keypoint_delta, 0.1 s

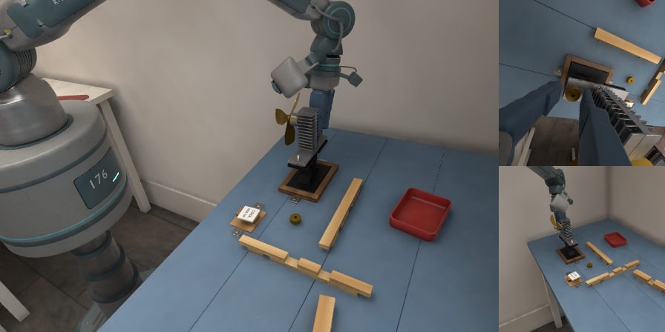R 114 411 708, -18 97 -17, -49 -23 -84, 34. Base. Camera 1340, -7 58 81, 99 12 0

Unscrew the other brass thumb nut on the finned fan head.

R503497494504500503469499538 B500500500
